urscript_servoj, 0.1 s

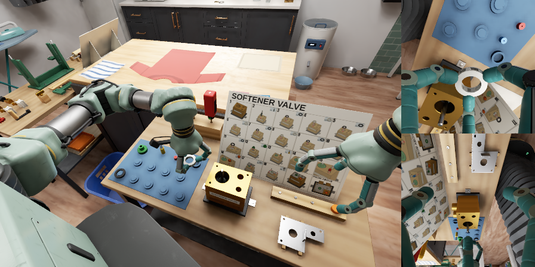R joints 101 41 -95 92 -99 100 32, 516 -176 243, -8 26 -96, -97 20 14, 110, tips 0 -63 147, 55 31 147, -55 31 147. L joints 73 40 -75 123 -143 125 114, 408 167 137, 0 0 -100, 22 98 0, 36, tips 0 30 132, 21 -11 132, -21 -11 132. Torso joints 447. Base. Camera 178 -125 651, 49 49 -72, 64 -76 -8
servoj([1.7577, 0.7173, -1.6599, 1.6062, -1.7311, 1.7382, 0.5592]) # right
rq_move(58) # right
set_thumb([0.000, -0.063, 0.147]) # right
set_index([0.055, 0.031, 0.147]) # right
set_middle([-0.055, 0.031, 0.147]) # right
servoj([1.2797, 0.7065, -1.3073, 2.1530, -2.4904, 2.1813, 1.9851]) # left
rq_move(190) # left
set_thumb([0.000, 0.030, 0.132]) # left
set_index([0.021, -0.011, 0.132]) # left
set_middle([-0.021, -0.011, 0.132]) # left
set_torso([0.447])
set_base([0.000, 0.000, 0.0000])

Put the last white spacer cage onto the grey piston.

servoj([1.7576, 0.7183, -1.6593, 1.6080, -1.7309, 1.7375, 0.5603]) # right
set_index([0.055, 0.031, 0.146]) # right
set_middle([-0.055, 0.031, 0.146]) # right
servoj([1.3538, 0.5170, -1.3137, 2.0362, -2.4834, 2.2368, 2.0291]) # left
rq_move(217) # left
set_thumb([0.000, 0.024, 0.130]) # left
set_index([0.017, -0.007, 0.130]) # left
set_middle([-0.019, -0.007, 0.131]) # left
